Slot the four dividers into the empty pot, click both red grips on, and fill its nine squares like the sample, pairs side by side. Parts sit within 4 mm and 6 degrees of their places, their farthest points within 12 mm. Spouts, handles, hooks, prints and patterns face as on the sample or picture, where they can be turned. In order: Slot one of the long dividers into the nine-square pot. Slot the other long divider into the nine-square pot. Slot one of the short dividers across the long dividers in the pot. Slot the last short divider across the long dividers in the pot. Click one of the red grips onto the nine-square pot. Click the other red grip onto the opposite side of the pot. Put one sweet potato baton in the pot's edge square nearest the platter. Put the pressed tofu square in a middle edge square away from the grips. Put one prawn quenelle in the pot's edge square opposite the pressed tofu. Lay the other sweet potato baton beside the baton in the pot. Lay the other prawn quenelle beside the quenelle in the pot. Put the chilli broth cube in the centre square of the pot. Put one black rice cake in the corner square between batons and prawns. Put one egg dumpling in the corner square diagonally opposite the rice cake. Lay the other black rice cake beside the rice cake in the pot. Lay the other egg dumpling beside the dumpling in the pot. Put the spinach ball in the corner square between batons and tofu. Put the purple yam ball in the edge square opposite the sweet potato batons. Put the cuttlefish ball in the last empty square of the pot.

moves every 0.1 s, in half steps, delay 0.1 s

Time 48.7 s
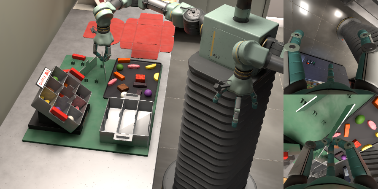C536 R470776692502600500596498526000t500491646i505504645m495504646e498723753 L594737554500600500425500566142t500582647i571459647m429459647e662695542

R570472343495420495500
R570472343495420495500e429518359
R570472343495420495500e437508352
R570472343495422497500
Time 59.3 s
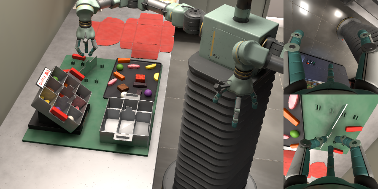C536 R444781717500600500409500542024t500480647i518510647m483510647e502723758 L595737555500600500425500566142t500582647i571459647m429459647e662695542

hold
hold
R504498499t500501500i499499500
R504508499500498500500
R504522499
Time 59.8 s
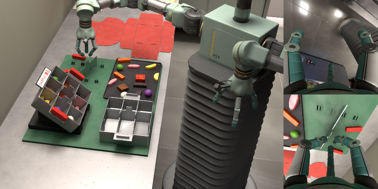C536 R444781716500600500409500542023t500481647i517510647m483510647e502723758 L595737555500600500425500566142t500582647i571459647m429459647e662695542

R502544500
R502558500
R502558500
R502546500
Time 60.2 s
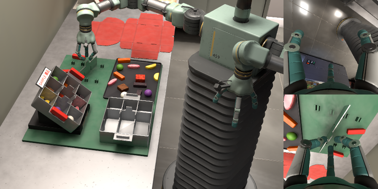C536 R444789716500600500409500541023t500481647i517509647m483510647e501723758 L595737555500600500425500566142t500582647i571459647m429459647e662695542

R502528500500500500500
hold
hold
hold
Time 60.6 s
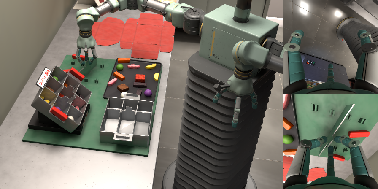C536 R444793716500600500409500541023t500481647i517509647m483510647e501724757 L595737555500600500425500566142t500582647i571459647m429459647e662695542

hold
Rt500505500i496498500m505498500
hold
Rt500505500i495498500m505498500
Rt500505500i495497500m505497500
Rt500505500i495497500m505497500
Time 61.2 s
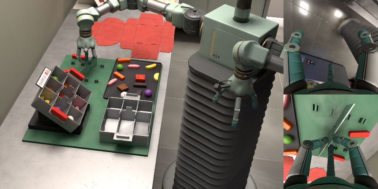C536 R444793716500600500409500541013t500486647i513507647m487508647e501724757 L595737555500600500425500566142t500582647i571459647m429459647e662695542

Rt500505500i495497500m505497500
Rt500502500i495497500m505497500
Rt500500499i494496499m501499499
Rt500506497i494495496m506496496
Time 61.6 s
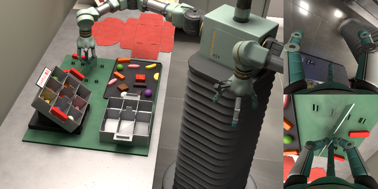C536 R444793716500600500409500541004t500489648i508505648m492506648e501724757 L595737555500600500425500566142t500582647i571459647m429459647e662695542

Rt500516491i485490488m516490488
Rt500524486i477485480m525485481
Rt500525485i475484478m526484479
R504494499t500524485
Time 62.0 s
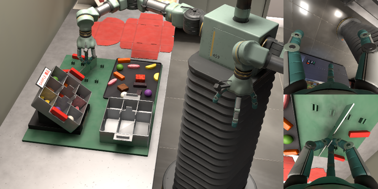C536 R444793716500600500409500541000t500491646i505504646m494504645e501724757 L594737555500600500425500566142t500582647i571459647m429459647e662695542

Rt500523485m525484478
Ri474484477
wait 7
R502488500
R502476500
R502454500
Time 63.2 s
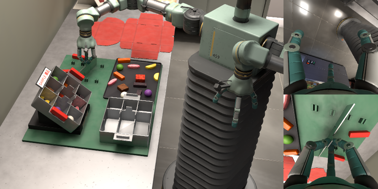C536 R444793716500600500409500541000t500492646i505505646m495505645e501724757 L594737555500600500425500566142t500582647i571459647m429459647e662695542

R504432501
R516416483500506500500
R536414454500516498500i475484478
R560424420500528498500
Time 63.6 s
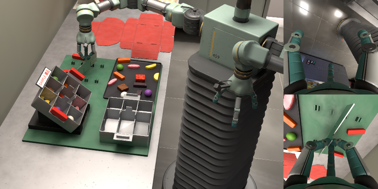C536 R445783715500600500409500542000t500492646i505505646m495505645e501723758 L594737555500600500425500566142t500582647i571459647m429459647e662695542

R578440392501538496500
R592456374501544496500
R598468365501548496500
R598474361501550496500
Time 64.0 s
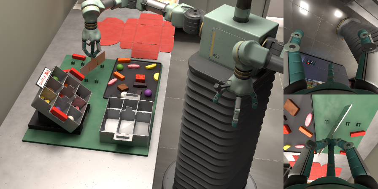C536 R456775699502600500419501559000t500492646i505504646m495504645e498722753 L595737554500600500425500566142t500582647i571459647m429459647e662695542

R597476359501550496500e450494424 Le498500500
R593476356501550496500
R588476355501550496500
R582476352501550496500
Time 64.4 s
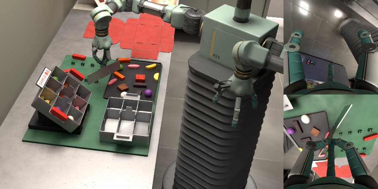C536 R471772677503600500438502578000t500492646i505504646m495504645e490722741 L594737555500600500425500566142t500582647i571459647m429459647e662694542

R575476348501552496500
R569476345501552496500
R564478342501552496500
R558478340501550496500
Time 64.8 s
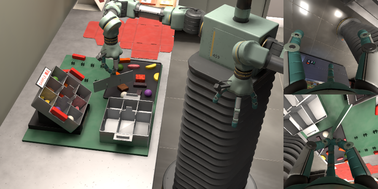C536 R482768653505600500461502592000t500492646i505504646m495504645e483722719 L594737554500600500425500566142t500582647i571459647m429459647e662694542

R554478338503550496500
R550480337503550496500
R548486336503550496500
R544500348503546496500
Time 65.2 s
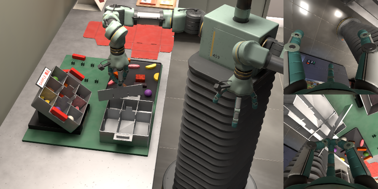C536 R490766627507600500487501599000t500492646i505504646m495504645e481722693 L595737554500600500425500566142t500582647i571459647m429459647e662694542

R538520367501540496500m525484479
R529534402500530498500
R519540439500520498500
R510534471
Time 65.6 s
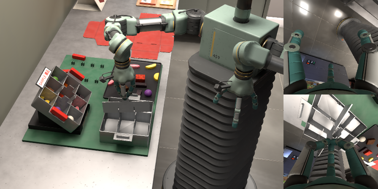C536 R496769607509600500508499600000t500492646i505504646m495504645e484725675 L595738554500600500425500566142t500582647i571459647m429459647e662694542

R504520491
hold
hold
R502498500498500502500
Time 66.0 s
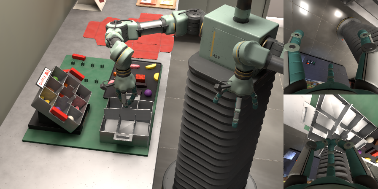C536 R497773604510600500511499599000t500492646i505504646m495504645e484727674 L595737554500600500425500566142t500582647i571459647m429459647e662694542

hold
hold
R502496502500500500500
hold
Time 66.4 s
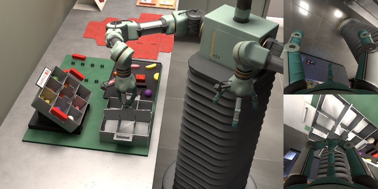C536 R497773604509600499512500599000t500492646i505504646m495504645e484727674 L595737554500600500425500566142t500582647i571459647m429459647e662694542

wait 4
R501496504
R501496506
hold
hold
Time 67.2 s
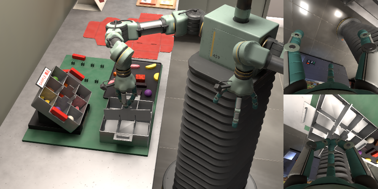C536 R496773605509600499512500599000t500492646i505504646m495504645e484727674 L595737554500600500425500566142t500582647i571459647m429459647e662694542

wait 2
R504500503499500504500
R504502503498500508500
R503508505498500510500
R499510504
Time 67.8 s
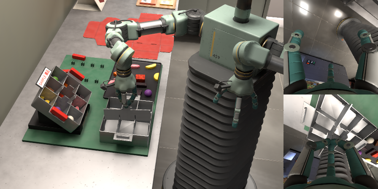C536 R497774605507600499511500599000t500492646i505504646m495504645e484728674 L595737554500600500425500566142t500582647i571459647m429459647e662694542

R495510505
R493506505
R495504503502500502500
R500504502501500504500
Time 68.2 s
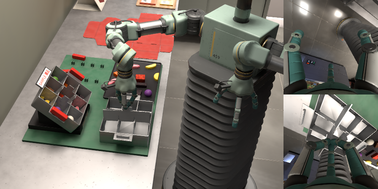C536 R496776605505600498512501599000t500492646i505504646m495504645e484728675 L595737554500600500425500566142t500582647i571459647m429459647e662694542

R504506501500500508500
R508508500500500510500
R510510500500500510500
R512512500502500511500
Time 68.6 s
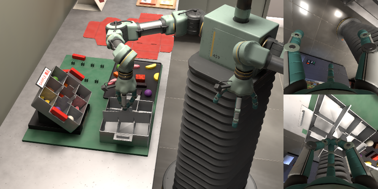C536 R496777605501600499512501599000t500492646i505504646m495504645e484729674 L595737554500600500425500566142t500582647i571459647m429459647e662694542

R510516502
R510522502501500506500
R508530502
R508538502
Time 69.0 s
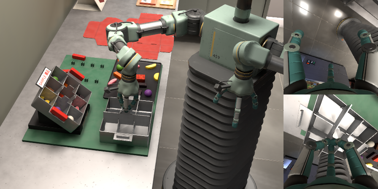C536 R497781605496600500511501599000t500492646i505504646m495504645e485731674 L595737554500600500425500566142t500582647i571459647m429459647e662694542

R505542503
R504542503
R502534502
R502526502
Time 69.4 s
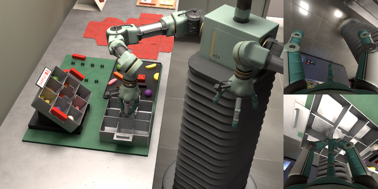C536 R498787605496600500511501599000t500492646i505504646m495504645e485735674 L595737554500600500425500566142t500582647i571459647m429459647e662694542

R502518502
R502514502
hold
hold
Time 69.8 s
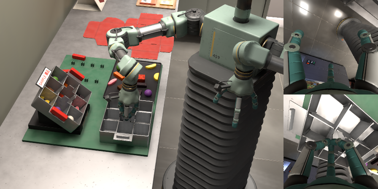C536 R498790605496600499511501599000t500492646i505504646m495504645e485736674 L595737554500600500425500566142t500582647i571459647m429459647e662694542

hold
hold
R500496502500500500500
hold
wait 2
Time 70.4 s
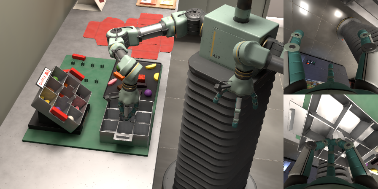C536 R497790605496600499512501599000t500492646i505504646m495504645e485736674 L595737554500600500425500566142t500582647i571459647m429459647e662694542

R502496502
hold
Rm524484479
Ri476484478m523484479
Ri477484478
R502498502t500519487i481486481m519486482
Rt500505495i496495493m503495493
Rt500488499i515505500m485505500
Rt500483501i522509503m478509503
Rt500482501i520510504
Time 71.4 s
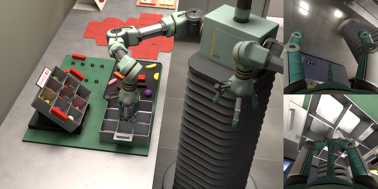C536 R497790605496600499512501599009t500486645i511505643m489505643e485736674 L595737554500600500425500566142t500582647i571459647m429459647e662694542

Rt500491501i511506502m489506502
Ri503502500
Rt500501500i499501500m500501500
hold
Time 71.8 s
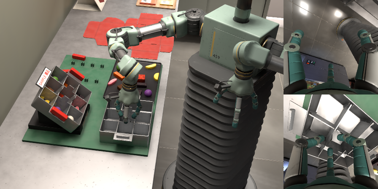C536 R497790605496600499512501599039t500473646i525514647m475513646e485736674 L595737554500600500425500566142t500582647i571459647m429459647e662694542

Rm502500500
Ri499500500
hold
R502492502i499500500
R504484503
R499464514i499500500m501500500
R490436531
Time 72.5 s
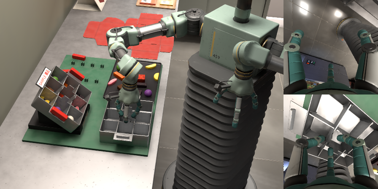C536 R498789605496600499511501599038t500473646i524513647m476513646e485736674 L595737554500600500425500566142t500582647i571459647m429459647e662694542

R474428564500502500500
R456442601500504498500
R444468633500506498500
R434488650500506498500
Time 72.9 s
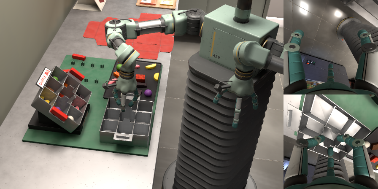C536 R492780617496600499513501599037t500473646i523513646m477513646e482729687 L595737554500600500425500566142t500582647i571459647m429459647e662694542

R433500656500506498500
R432506658500506498500
R432506658500506498500
R432506658
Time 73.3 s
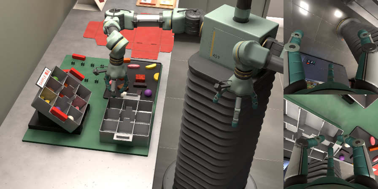C536 R481780641497600499516501599037t500473646i523513646m477513646e481728712 L595737554500600500425500566142t500582647i571459647m429459647e662694542

R434506658502506498500
R432506659502506500500
R432506658502506500500
R432508659500506500500
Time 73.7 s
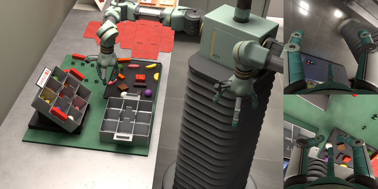C536 R470782666498600500519501598037t500473646i523513646m477513646e487726735 L595737554500600500425500566142t500582647i571459647m429459647e662694542

R432508658500506498500
R432506658500506498500
R432504658500506500500
R432506658500506500500
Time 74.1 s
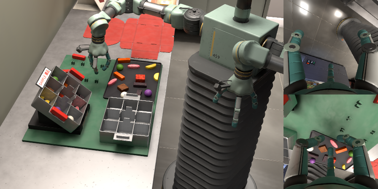C536 R458783690499600500522501597037t500473646i523513646m477513646e496724751 L595737555500600500425500566142t500582647i571459647m429459647e662694542

R434506658500506500500
R434506658502506500500
R434506658502506500500
R432504658502506500500
